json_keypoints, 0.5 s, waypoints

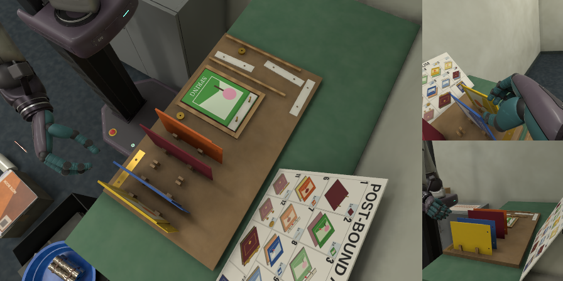R 415 -326 200, 80 22 -55, 33 -94 10, 22, tips 15 28 125, 21 66 125, 4 65 126, -12 66 122, -28 68 109. Base. Camera 741 -293 702, -21 27 -94, 84 53 -4
{"arm": {"points": [318.4, -352.2, 266.1, 407.9, -306.1, 197.5, 421.7, -345.5, 201.8], "thumb": [15.0, 28.3, 124.7], "index": [20.9, 65.6, 125.5], "middle": [4.2, 65.0, 125.7], "ring": [-12.3, 65.7, 122.0], "little": [-27.8, 67.8, 109.4]}, "base": [0.0, 0.0, 0.000]}

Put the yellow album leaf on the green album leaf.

{"arm": {"points": [298.4, -363.2, 139.1, 415.1, -339.9, 113.4, 416.1, -381.6, 113.9], "thumb": [15.0, 29.1, 124.2], "index": [20.9, 66.3, 125.6], "middle": [4.2, 65.1, 125.2], "ring": [-12.4, 65.6, 122.0], "little": [-27.9, 67.9, 109.4]}, "base": [0.0, 0.1, 0.000]}
